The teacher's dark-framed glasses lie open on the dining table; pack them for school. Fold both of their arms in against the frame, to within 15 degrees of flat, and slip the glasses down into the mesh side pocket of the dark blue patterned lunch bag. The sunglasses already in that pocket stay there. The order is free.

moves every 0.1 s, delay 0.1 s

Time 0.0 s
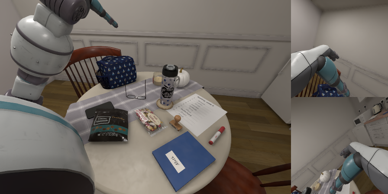C539 R602532305451539578583495555119t521486652i530630654m506630655e622597168 L453512407543550575564542436119t521513652i530370654m506370654e372582334

hold
Lt509495502i500496498m500499500
Lt546468501i502482492m500489498
Lt571431484i504471484m500472494
Lt563400459i506465476m500458485
Lt515393442i506469473m501455475
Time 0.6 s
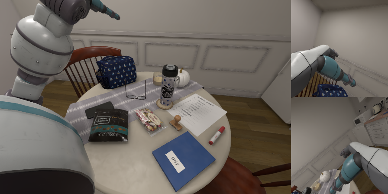C539 R602532305451539578583495555119t521486652i530630654m506630655e622597168 L453512407543550575564542436099t582469648i533349643m506350651e372582334

Lt480422453i504479480m501470478
hold
Lt484486492m500495494
Lt493496498
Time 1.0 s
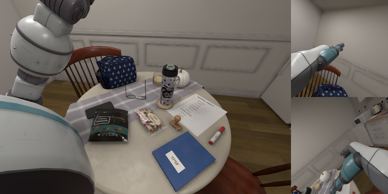C539 R602532305451539578583495555119t521486652i530630654m506630655e622597168 L453511407543550575564542436036t579377594i537327625m506313628e372582334

Li501496495
R500501500 L500501500m500499500
Re498499497 Lt500499500e499499497
Re496497496 Li500496495e498498496
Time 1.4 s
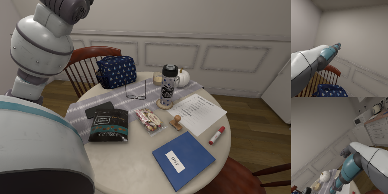C539 R602532305451539578583495555119t521486652i530630654m506630655e622597168 L453512407543550576564542436033t572373592i537327625m506310625e372582334

Re495495494 Le498497494
Re494496494 L500501500e498498494
Re493495493 Le498497493
Re493494492 Le498497491
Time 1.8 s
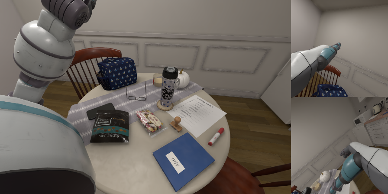C539 R603536305451539578583494555119t521486652i530630654m506630655e621599167 L454516408543550576564542436034t573372592i537326624m506310626e372585332

R500501500e492492491 Le498496490
Re491492490 L500501500e497496489
Re491491490 Le497495488
Re491490490 Le497495488
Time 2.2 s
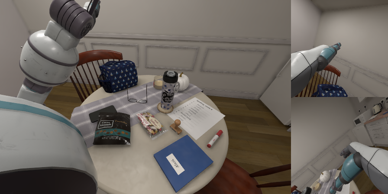C539 R605543307451539578583494555119t521486652i530630654m506630655e619603164 L455523409543550576564542436034t573372592i537326624m506310626e372591329

R500502500e490490490 Le498495488
Re490490489 Le498495487
Re490489490 L500501500e498494487
Re491488490 Le498494487
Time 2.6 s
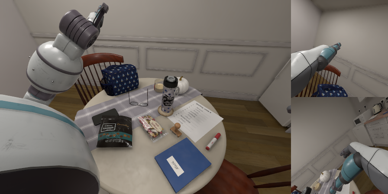C539 R606552308451538578583494555119t521486652i530630654m506630655e617607161 L456532410543550576564542436034t573372592i537326624m506310626e373597325

Re491488490 Le499494487
Re491488490 Le499495487
Re491488491 Le499494487
Re491488491 L500501501e499494487
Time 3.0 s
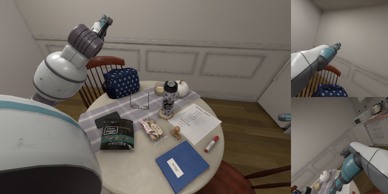C539 R608560309451538578583495555119t521486652i530630654m506630655e615610158 L458540412543550576564542436034t573372592i537326624m506310626e374603321

Re491487491 Le500493487
Re490486491 Le500493486
Re490485491 Le500492485
Re490484491 Le500492485
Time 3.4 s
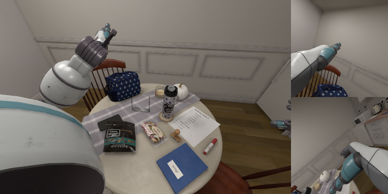C539 R610569311451538578583495555119t521486652i530630654m506630655e613614156 L460549413543550576564542436034t573372592i537326624m506310626e375609317

Re490484491 Le500492485
Re490484491 Le500491485
Re490483491 L500500500e500491485
Re490482492 Le500490485
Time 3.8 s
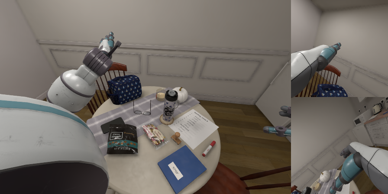C539 R612578312451538578583495555119t521486652i530630654m506630655e612618155 L462558415543550576564542436034t573372592i537326624m506310626e378615314

Re491485493 L500500500e501492487
R500500499e493488495 Le501494490
R500500500e495491496 Le501496493
R500498500e497492498 L500498500
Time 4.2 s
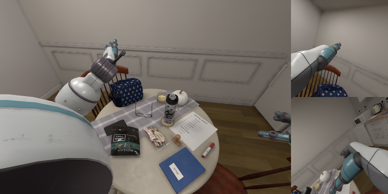C539 R615587315451538578583495555119t521486652i530630654m506630655e611620154 L465567417543550576564542436034t573372592i537326624m506310626e381621310

Re498494499
hold
hold
hold
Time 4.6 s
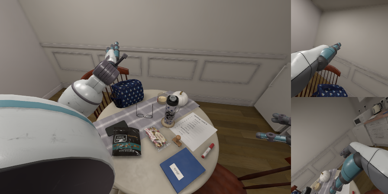C539 R616590315451538578583495555119t521486652i530630654m506630655e611621154 L466569418543550575564542436034t573372592i537326624m506310626e382623310

hold
L500519494496503505500
L500539488493507510500e481496475
L500551484491509512500e474492469
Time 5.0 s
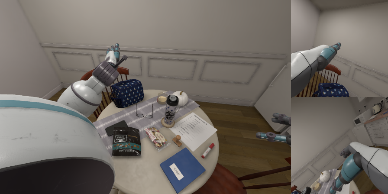C539 R615589315451538578583495555119t521486652i530630654m506630655e611621154 L466574416542554573561542433034t573372592i537326624m506310626e381623309

L500549484491510512500e475489472
L501550485490509513500e477489477
L501550486490509513500e478486481
L501550486490509512500e479484484
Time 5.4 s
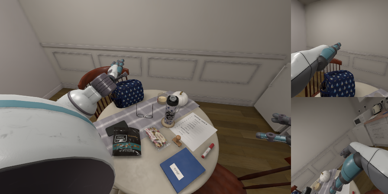C539 R616590315451538578583495555119t521486652i530630654m506630655e611621154 L466595410540570560544543421034t573372592i537326624m506310626e372620298

L501550485490509512500e480483487
L501550485491509513500e482481492
R500499500 L502550485491510513500e483479497
L501549486490510513500e485479502
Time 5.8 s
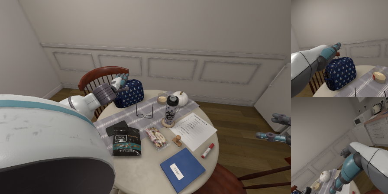C539 R616590316451538578583495555119t521486652i530630654m506630655e611621154 L467617403533583545526538411034t573372592i537326624m506310626e364613292

L502546487490509512500e488480507
L502545488491508511500e492484507
L501548487492507509500e495490503
L501549487493506509500e497492505
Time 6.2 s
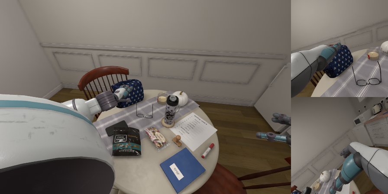C539 R616589315451538578583495555119t521486652i530630654m506630655e611621154 L467636397523593530509529405034t573372592i537326624m506310626e359605294

L501548487493506509500e498493508
L502539490495505507500e499495507
L500531492497503504500
L500516495
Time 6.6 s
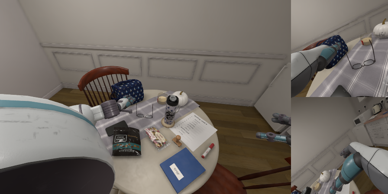C539 R616589315451538578583495555119t521486652i530630654m506630655e611621154 L467654392514597521499522402034t573372592i537326624m506310626e358603296

L500506498
hold
L500500500499500500500
L500500500
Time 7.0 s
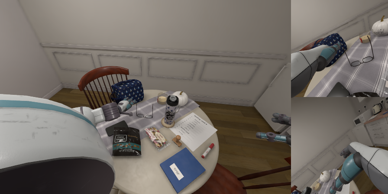C539 R616589315451538578583495555119t521486652i530630654m506630655e611621154 L467657391514597520498521402034t573372592i537326624m506310626e359604295

hold
hold
L508505493500500502500
L516511486501499503500
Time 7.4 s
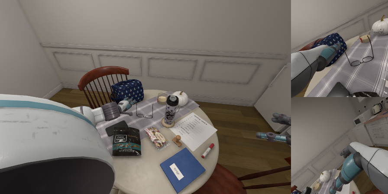C539 R616589315451538578583495555119t521486652i530630654m506630655e611621154 L467657391514597520498520402034t573372592i537326624m506310626e359604296

L521514482501498504500e513517506
L521515482500499504500e514516507
L525515486500500504500e517515514
L528516491500501504500
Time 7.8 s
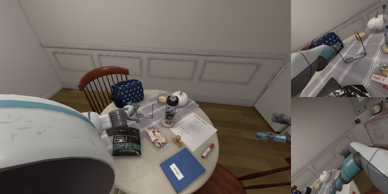C539 R616589316451538578583495555119t521486652i530630654m506630655e611621154 L475663384508597521499521402034t573372592i537326624m506310626e364610298

L531517495500501504500
L530520495
L528525495500501501500
L525529495e522522502
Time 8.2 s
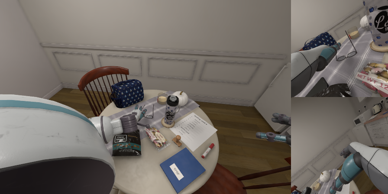C539 R616589315451538578583495555119t521486652i530630654m506630655e611621154 L488672381504598521497521402034t573372592i537326624m506310626e376620304

L520530497e519519500
L514528498e515516496
L508523499e510511494
L504516499
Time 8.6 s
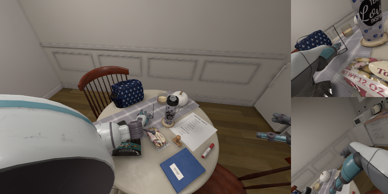C539 R616589315451538578583495555119t521486652i530630654m506630655e611621154 L494683380504598521496521402034t573372592i537326624m506310626e382627303

L502499499500500499500
L502481499500500497500
L503462498499501495500e490488506
L505451497499503492500e486482509
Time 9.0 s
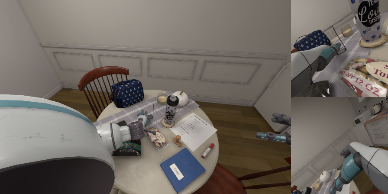C539 R616589316451538578583495555119t521486652i530630654m506630655e611621154 L496678380508598521497521402034t573372592i537326624m506310626e381626303

L508444495499504490500e485481509
L510446494498503489500e488485506
L512456495498503489500e494492503
L512470497498502491500e498497501
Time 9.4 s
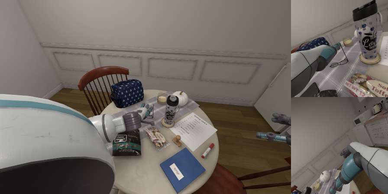C539 R616589316451538578583494555119t521486652i530630654m506630655e611621154 L500656378523596518495520402034t573372592i537326624m506310626e376620306

L508487498499501495500
L504494500
hold
hold
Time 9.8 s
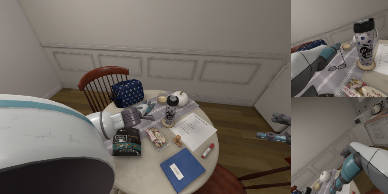C539 R616589316451538578583495555119t521486652i530630654m506630655e611621154 L502653377527595517495519402034t573372592i537326624m506310626e377620306

hold
R500500500 L510493498498505493500
L521486497496509487500
L528484495496507484500e501501500
L531488494495503484500e510512497
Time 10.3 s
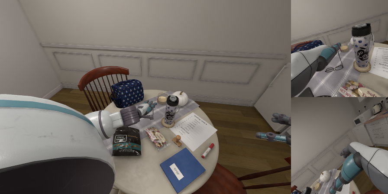C539 R616589316451538578583495555119t521486652i530630654m506630655e611621154 L508649376538592512490517402034t573372592i537326624m506310626e376619306

L531494493494501484500e514520491
L528500493494501484500e513520487
L521510494494501484500
L514516496494500485500
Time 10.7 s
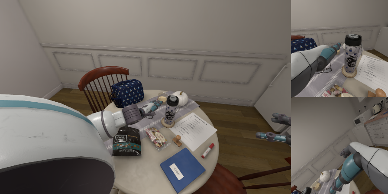C539 R616590316451538578583495555119t521486652i530630654m506630655e611621154 L519647373555584505491512401034t573372592i537326624m506310626e380625304

L504520499495499488500
L494521502497499493500
L483520504500499500500
L474519506503500505500
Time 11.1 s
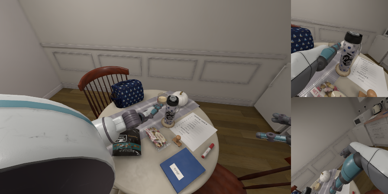C539 R616589315451538578583495555119t521486652i530630654m506630655e611621154 L522655373568574500493507400034t573372592i537326624m506310626e380629294

L470521507505500510500
L469525507506500514500e484486499
L471529506506500516500
L473531506506501516500
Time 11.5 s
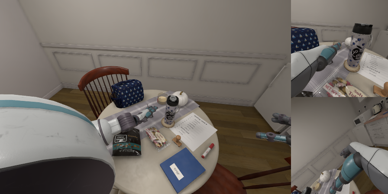C539 R616589316451538578583495555119t521486652i530630654m506630655e611621154 L511663375558581505492512401034t573372592i537326624m506310626e375626293

L475533505506502516500
L479532504506502515500
L483530502505503514500
L487527502504503512500e499496507
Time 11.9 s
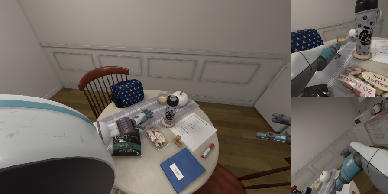C539 R616589316451538578583495555119t521486652i530630654m506630655e611621154 L499678378538592511486518403034t573372592i537326624m506310626e373623292

L491520502503503509500e499496508
L494515502502502506500
L498508500501501503500
L499501500
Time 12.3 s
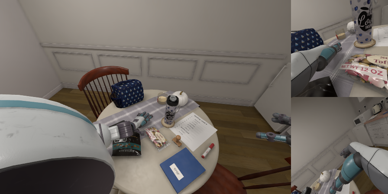C539 R616589315451538578583495555119t521486652i530630654m506630655e611621154 L495685378527595514480520404034t573372592i537326624m506310626e373622294

L500491501500500501500
L500479503500501502500i501497496
L502465508501501505500i501496495e496482525
L504456514502501508500e500479536
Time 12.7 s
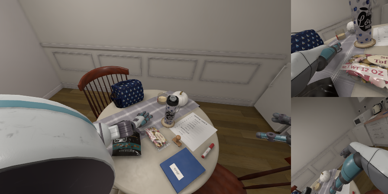C539 R616589315451538578583495555119t521486652i530630654m506630655e611621154 L495680379526596514478520404034t573372592i537326624m506310626e371619299

L509454524503500509500e509481545
L513460531503499509500i500497496e517485548
L513472530502498508500i500498497e519490541
L510484524502499506500e517494529
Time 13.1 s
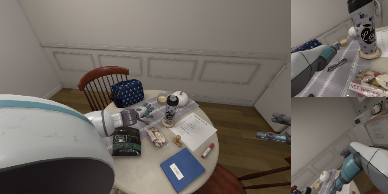C539 R616589316451538578583495555119t521486652i530630654m506630655e611621154 L498663389514597518477521405034t573372592i538324622m506310626e377613316

L506494512i500497496e509498515
hold
L500500500
hold
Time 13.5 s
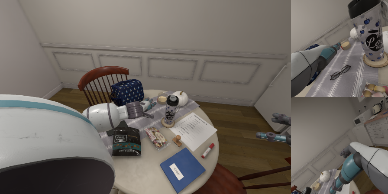C539 R616589315451538578583495555119t521486652i530630654m506630655e611621154 L500661394510598519476521405034t573372592i537325622m506310626e379612320

hold
hold
Li500499499
Lt510507504i497506506m499510509
Lt526536522i491519517m499553529
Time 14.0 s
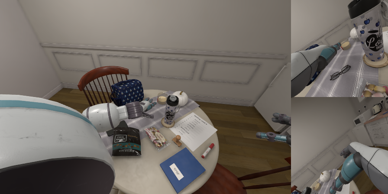C539 R616589315451538578583495555119t521486652i530630654m506630655e611621154 L500661394510598519476521405034t573372592i537324622m506310626e379612320

Lt520572545i488534525m500610512
Lt482601555i489535522m502617466
Lt431603542i493523513m503578443
Lt434574519i497515507
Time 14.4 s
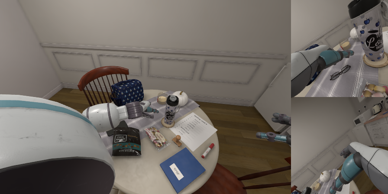C539 R616589315451538578583495555119t521486652i530630654m506630655e611621154 L500661394510598519476521405038t585455645i524360649m507434625e379612320

Lt454540500
Lt483518496i499505502m500501493
L500500501499499500500t491502499i499503501m500500495
L501502504498498501500t495494500i499505501
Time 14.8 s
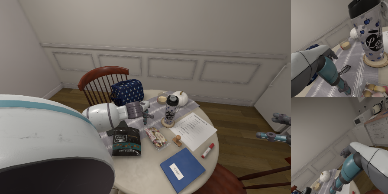C539 R616589315451538578583495555119t521486652i530630654m506630655e611621154 L500661394510598519476521405083t526511653i522370653m508446597e379612320

L502504508497498502500t498489501i500508502
L503506510496498502500t499489500i500509501
L504505511496498502500t500490500i500510501
L503506511495497502500t500490500i500510500
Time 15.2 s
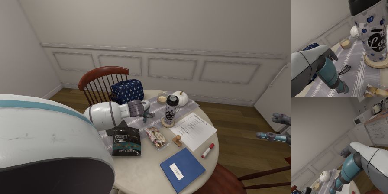C539 R616589315451538578583495555119t521486652i530630654m506630655e611621154 L501662396508598516478517404069t522501654i521379655m508445593e381612323

L503506511495497502500t500490500i500510500
L503506511496498502500t500490495i500511499
L503506510496498502500t501489489i500511494
L502506509496498502500t502491486i501511488
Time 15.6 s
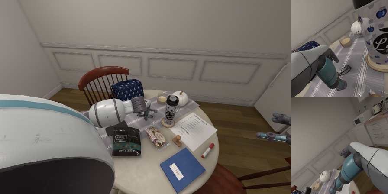C539 R616589315451538578583495555119t521486652i530630654m506630655e611621154 L502665401504600509481510402047t522487651i522394654m508445593e387614328

L502505508496497502500t502494488i503509484
L502506507496498502500t502495489i503508486
L502506506496498502500t501495493i502503492
L501505506t500495496i499498504
